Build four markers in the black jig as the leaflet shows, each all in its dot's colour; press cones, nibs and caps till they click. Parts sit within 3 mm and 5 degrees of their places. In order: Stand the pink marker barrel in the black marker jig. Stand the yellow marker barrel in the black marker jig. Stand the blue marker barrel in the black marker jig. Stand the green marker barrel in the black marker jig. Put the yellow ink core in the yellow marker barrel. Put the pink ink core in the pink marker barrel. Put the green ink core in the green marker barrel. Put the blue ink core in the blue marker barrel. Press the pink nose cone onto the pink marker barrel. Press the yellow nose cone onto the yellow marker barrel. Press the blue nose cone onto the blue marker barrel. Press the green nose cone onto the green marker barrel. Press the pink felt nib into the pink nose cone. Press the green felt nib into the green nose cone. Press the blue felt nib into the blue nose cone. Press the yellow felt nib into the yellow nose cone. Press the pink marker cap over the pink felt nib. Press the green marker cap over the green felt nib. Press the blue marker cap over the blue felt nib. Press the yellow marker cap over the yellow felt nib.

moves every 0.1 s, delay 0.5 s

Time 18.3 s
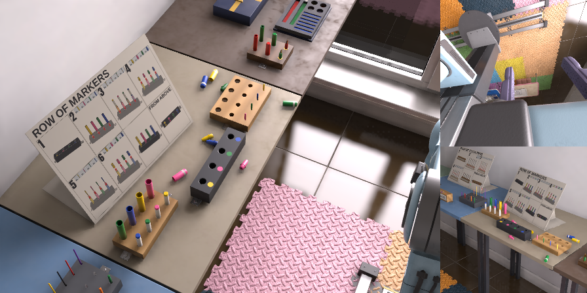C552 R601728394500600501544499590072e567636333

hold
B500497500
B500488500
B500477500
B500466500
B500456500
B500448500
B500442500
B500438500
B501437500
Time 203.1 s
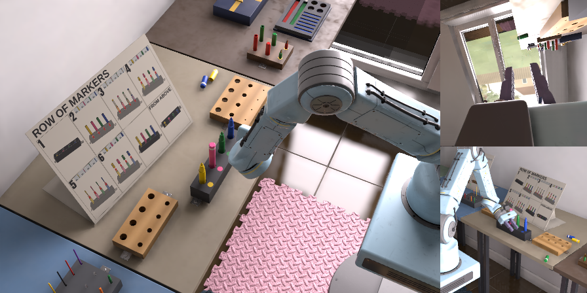C552 R536774478540556572413500549026e547671428

R508507535489524521500
R507507538492524522500
R506508539495523521500
R506510541497522520500
R505512539498519517500
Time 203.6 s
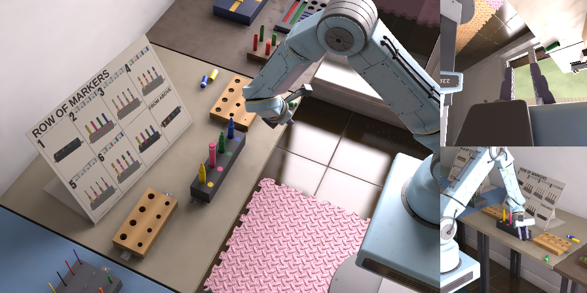C552 R547778492544586527445501583026e561664459

R504515529499514513500
R502517518501509509500
R502515508501505504500
R501511502
R500506500
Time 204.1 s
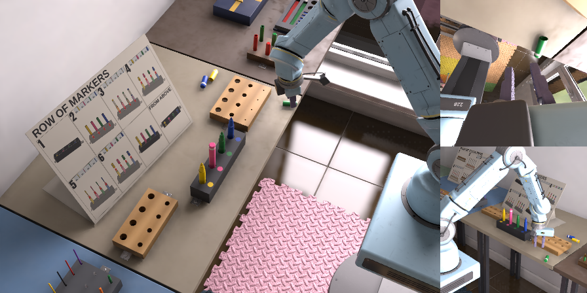C552 R550783513513599502485500599026e580664484

hold
hold
hold
hold
R499503500500501501500
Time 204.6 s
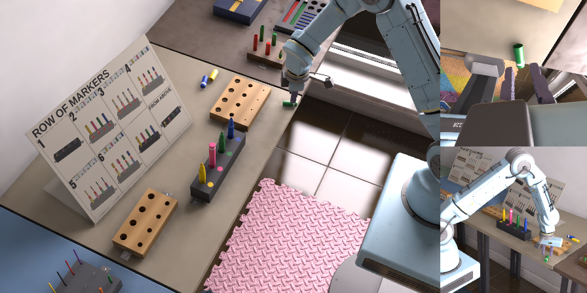C552 R552790522499600501501499600026e585670494

R499507500499502501500
R499512500
R499514500
R500513500
R500509501
R500505502
R500503503
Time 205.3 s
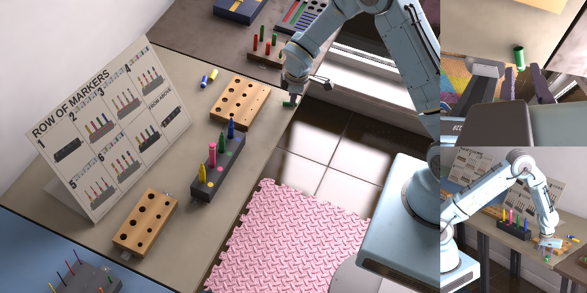C552 R552792522498600500502500600026e585671495

hold
hold
R500500500500500500474
hold
hold
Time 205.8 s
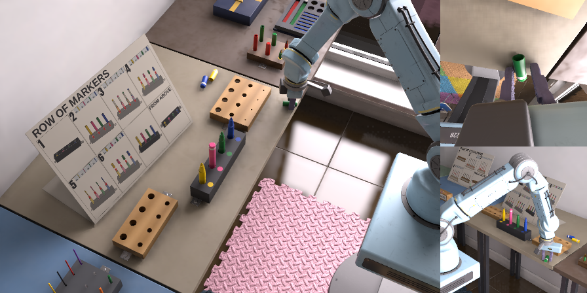C552 R551798523498600500502500600026e583675497

hold
hold
hold
hold
hold
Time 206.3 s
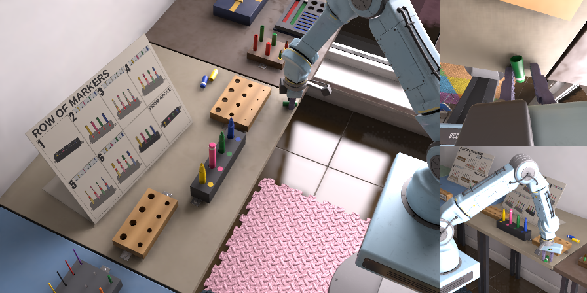C552 R551798523498600500502500600026e583676498

hold
hold
R500491499499502500500
R498482497497505499500
R493475491491512497500
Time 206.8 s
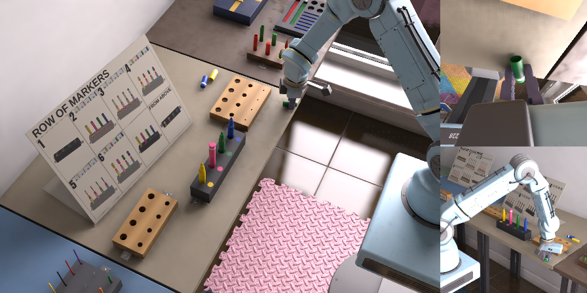C552 R551798523498600500502500600016e583676498

R488472485485519495500
R484471481481523495500
R482472478478526494500
R481474478476527494500
R481476478476527494500
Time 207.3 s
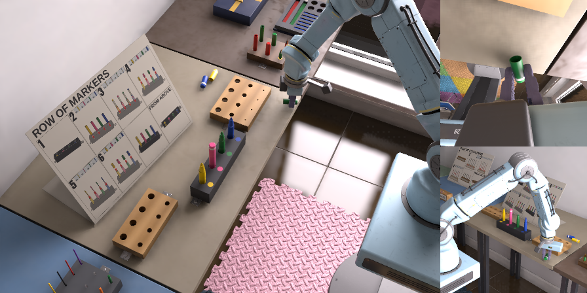C552 R551794523499600498506502600015e584673497

R481477479475527494500
R480478480474527495500
R480479481474528496500e510510513
R481480481474528496500
R480480481474528496500
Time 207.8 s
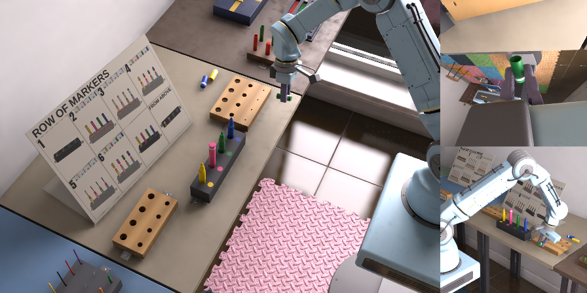C552 R543779512500593464548532582015e586672496

R478481481474528497500
R478482482474529498500
R478483483475529498500
R477485483476529499500
R476486483476529500500
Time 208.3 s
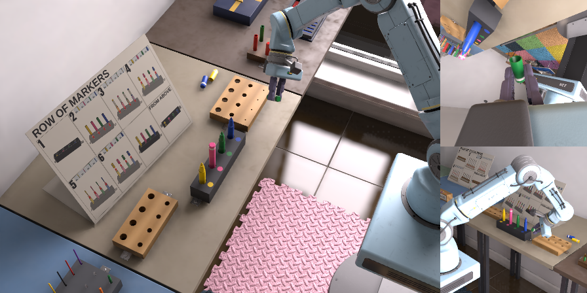C552 R533767502480568430581552527015e590676501

R477488484477529500500e509501504
R478490485479528500500e507501504
R478493485482526501500
R478495484484525502500e489501496
R478497484484525502500e475498486
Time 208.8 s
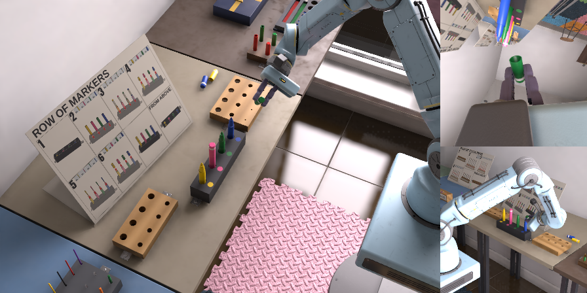C552 R521758491443535426580545459015e594676504

R476499483485526502500e467500482
R476502482487525502500
R482509486490521501500
R488513490493515501500
R494514495497508500500
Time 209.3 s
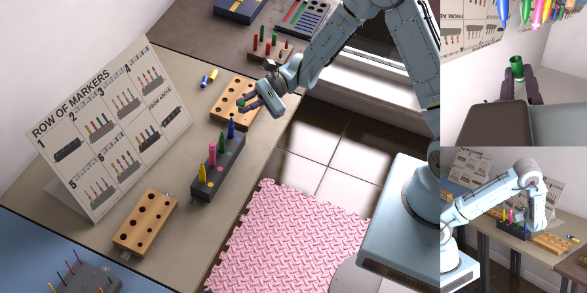C552 R508752483411510455546522414015e594676504

R499511498499503500500
hold
hold
R500500500
hold
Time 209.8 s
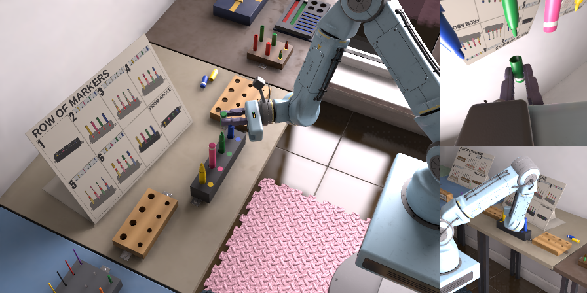C552 R498755475400500491509502400015e579681498

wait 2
R500504500500500499500
R500509499499500499500
R500512499
R500514500
R500515500
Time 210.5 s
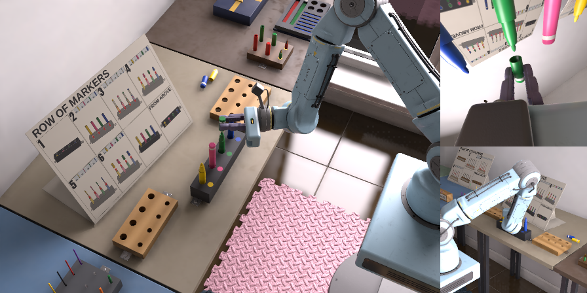C552 R498758475400500494506501400015e577684499

R500516500
R500513500
R500510500
R500507500
R500505500
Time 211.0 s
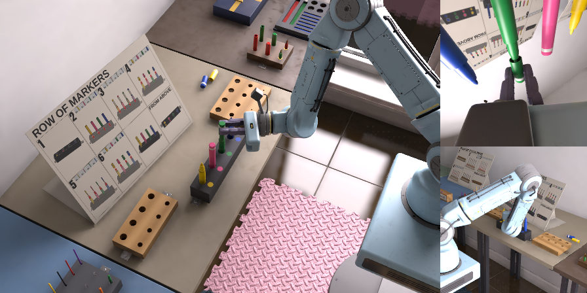C552 R498763475400501494506500400015e575688500

R500507500
R500508500
hold
R500508500
R500505500
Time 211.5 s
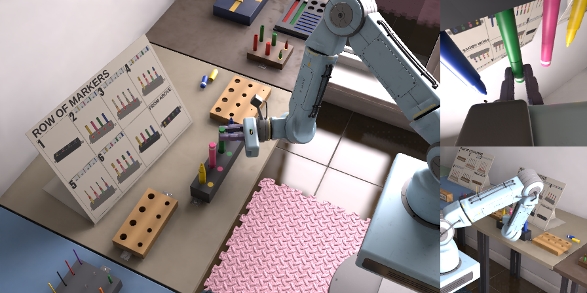C552 R498768475400500494506500400015e573694502

R500501500e502496500
hold
hold
R501500500500500499510
R501500500500500499507
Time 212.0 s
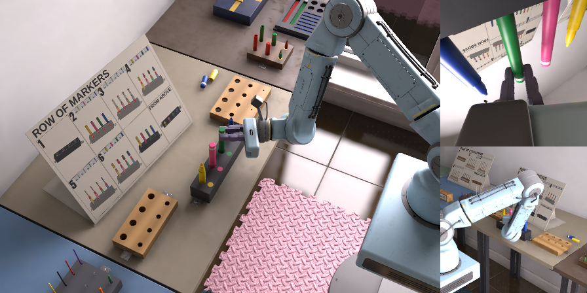C552 R498768475400499494506500400015e573695502

hold
hold
hold
hold
R508497502
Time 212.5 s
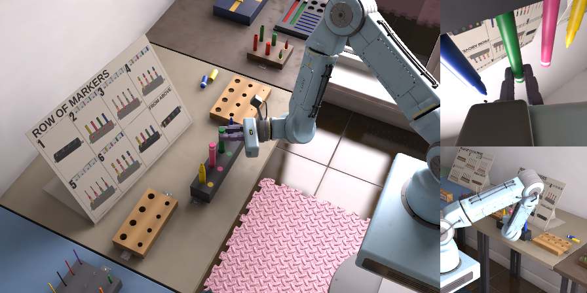C552 R498768474400501494506500400018e574694502

R516494504500499501503
R521491509501494503500
R520488513501488505500
R515486521502482507500e534498519
R510486527504477507500e533501518
R506490529507474504500
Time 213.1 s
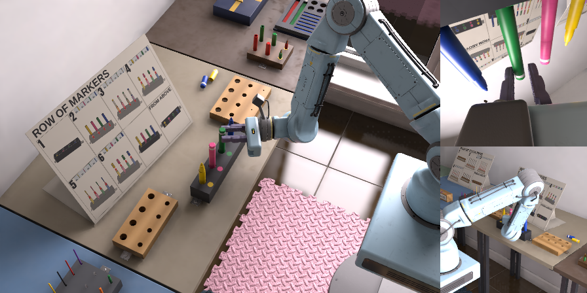C552 R500768475400501494506500400023e574693502

R503493529510473501500
R500498530513472497500e492496494
R496502530516472493500
R492505529520474489500
R490509529523477486500
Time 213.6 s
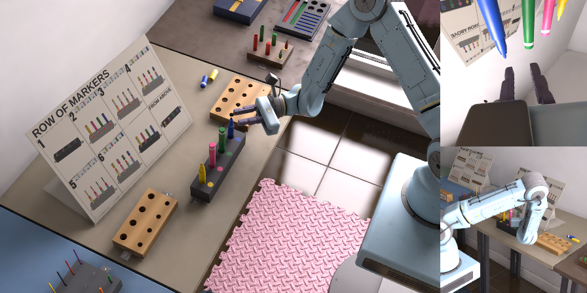C552 R508761485407493464535507407026e589691510

R488511528525481485500
R486513528527484484500
R485515529529487484500
R484515529530491484500
R483516530532494485500
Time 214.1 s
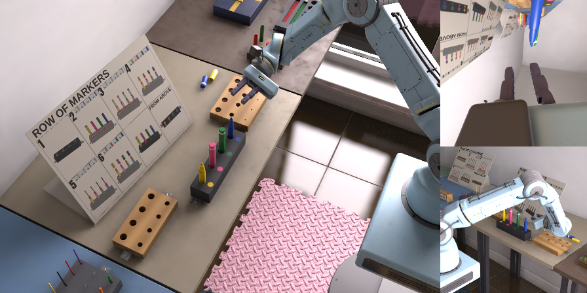C552 R507761502436520426577522440026e585691508

R482516530532496487500
R481516532533498489500
R479517535534500490500
R478518535533502492500
R477519535531502495500
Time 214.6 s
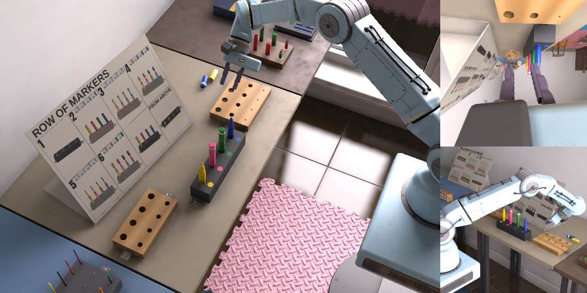C552 R500769518469573439595518473026e569695499

R480520531527502497500
R484520522520502499500
R489518512512501500500
R494515505
R498512501502500500500
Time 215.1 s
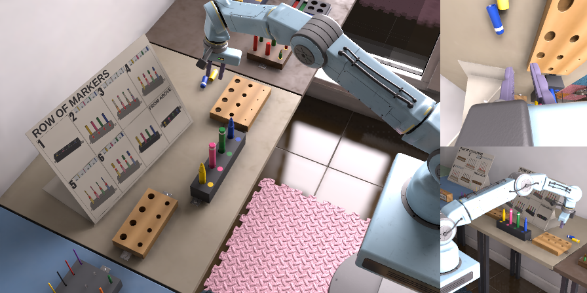C552 R489778537486599492598513483026e554703487

R500506500
hold
hold
hold
hold
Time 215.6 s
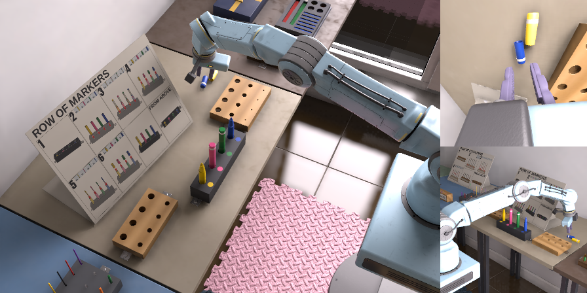C552 R483786545488598517598515484026e547715483

R500505500500501500500
R500511501501501499500
R499516501
R498517500
R498515500
R499512500
R501507500
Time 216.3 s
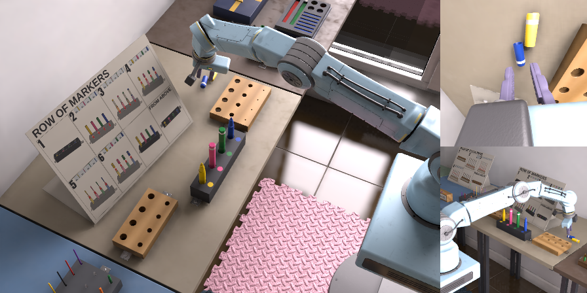C552 R483789545488598518598515484026e547716483

R502504500
hold
hold
R500501500500500500475
hold
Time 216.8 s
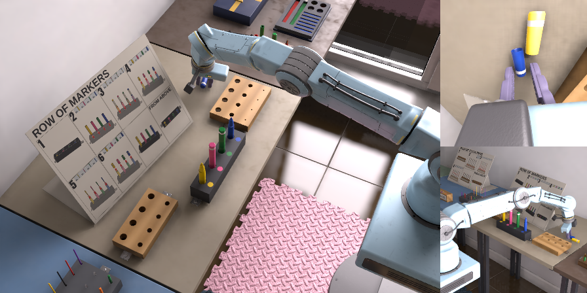C552 R482796545489598519598514484026e547723484

hold
R500500500
hold
hold
hold
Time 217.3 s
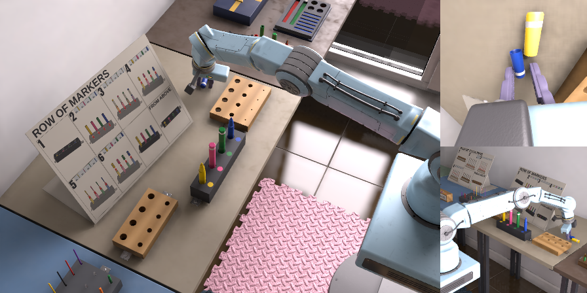C552 R483797545489598519598514484024e546723484

hold
R502491498498501500500
R504482495495501500500
R508475485489503501500
R511473474482505502500
R513472466475506504500
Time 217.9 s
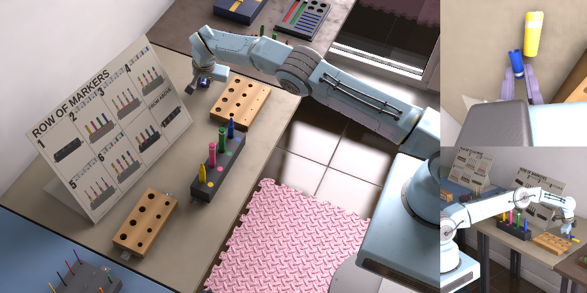C552 R483797545489598519598515484016e546723483

R514474462471507505500
R513477462469508507500
R511476461468508510500
R511476463469509512500
R511476464470510513500
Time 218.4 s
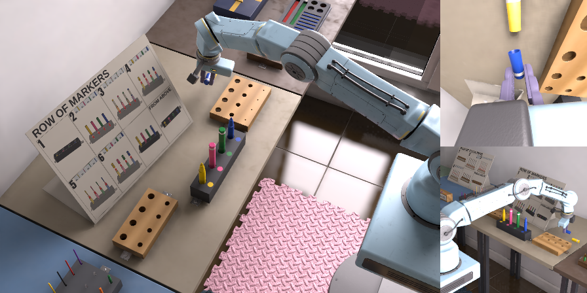C552 R487786537487599499596513475016e549711484

R510476465471512515500
R510476466472513516500
R511475466474514517500
R511474466476516517500
R512474466479517516500
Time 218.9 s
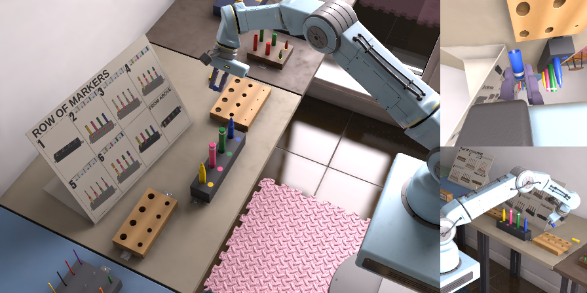C552 R493773517467581451589509455016e560695491

R513476467482517514500
R512481471487514510500
R509488477491510507500
R505498486495505504500
R502506495
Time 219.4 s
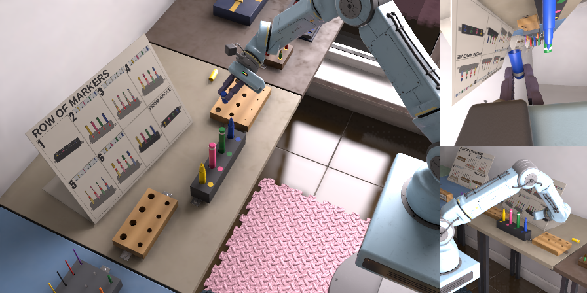C552 R499760498433538436571506429016e578683499

hold
R500502500
hold
hold
hold
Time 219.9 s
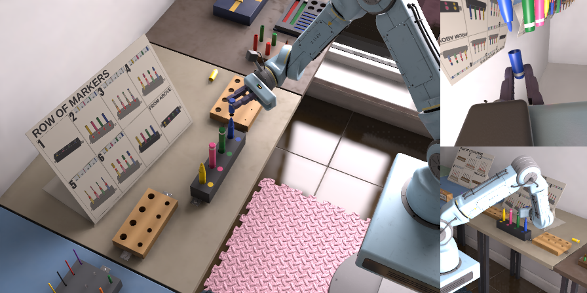C552 R504754487418516445556501417016e588676501

R500504500501501499500
R500508500
R500509500500500499500
R499509500
R499511500
R500514500
R501515500
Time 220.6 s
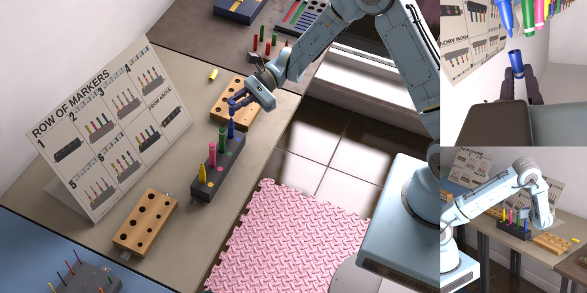C552 R504755487418517446555501417016e587678501

R500514500
R500511500
R500508500
R500506500
R500506500
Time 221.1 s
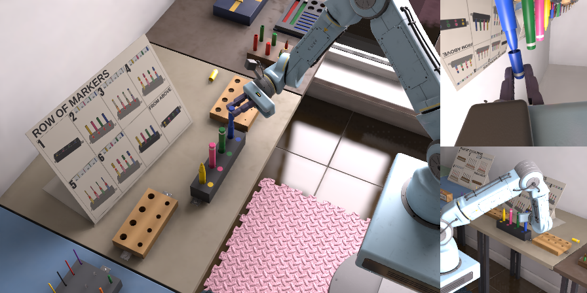C552 R504761487418518446555500417016e586682504

R500506500
R500507500501500499500
R500508500
hold
R501504501
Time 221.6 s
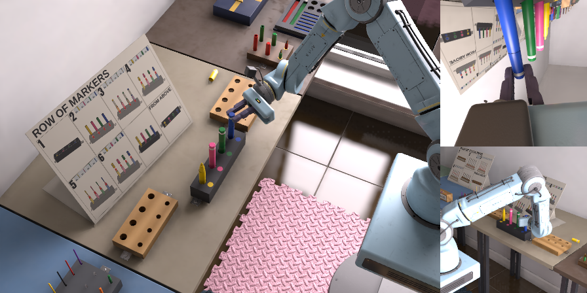C552 R504766487418517446555500417016e585687506

R501501500
R500500500
hold
hold
hold
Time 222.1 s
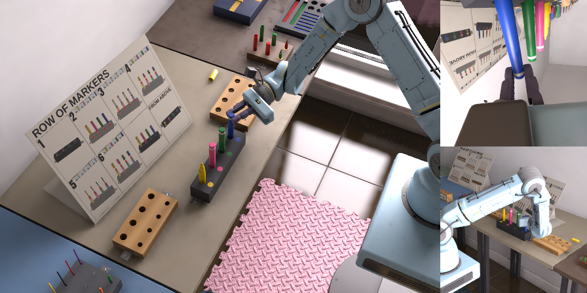C552 R504767486418516445555500417016e584687506

R501500501500500500510
R501500501500500500507
hold
hold
hold
hold
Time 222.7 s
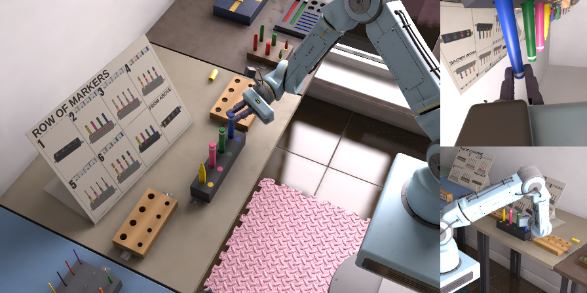C552 R504767486418518446555500417016e584687505

R505496505
R511493511502498501500
R512495517511494505500
R508499522520490509503
R503502525527485512500
R499504526532481514500
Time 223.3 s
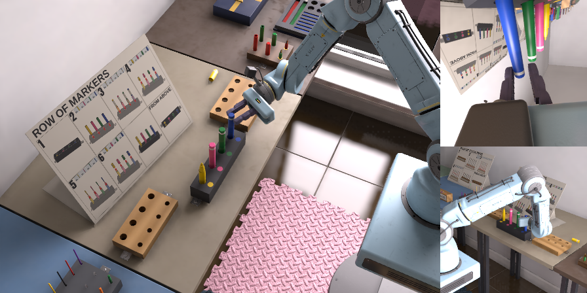C552 R504767487418518446555500417023e585687505

R497506525533480515500
R496507524533479515500
R496507522533478515500
R495507520533477515500
R495507520532476514500
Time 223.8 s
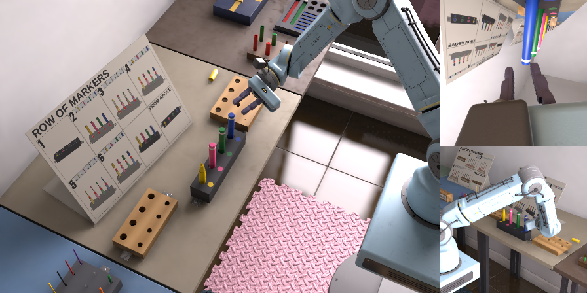C552 R508765496424524439565529430026e589686508

R496508520531475513500
R496508520531473513500
R496507520530472513500
R495507520529471512500
R495507520529470511500
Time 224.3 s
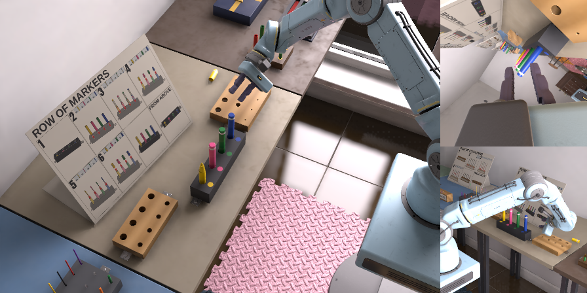C552 R506768509441545433566575493026e587691509

R496507521528470509500
R496507521528469508500
R495507522527468506500
R495507522526467505500
R494508523526466503500
